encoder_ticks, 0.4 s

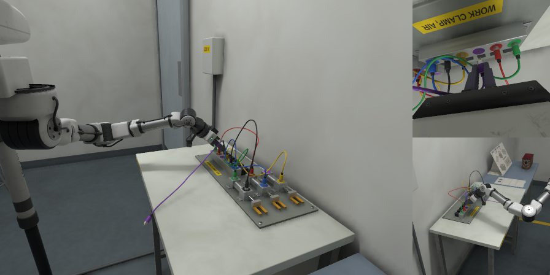R joints -70 69 80 99 -50 -61 -28, 882 186 940, 71 -1 -70, 0 100 -1, 12. Torso joints 675. Base. Camera 431 -699 1335, 37 87 -33, 92 -38 1
1251,2827,2956,3174,1476,1349,1733,12,675,0,0,2048

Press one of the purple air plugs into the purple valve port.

1251,2824,2958,3173,1478,1351,1733,0,675,0,0,2048
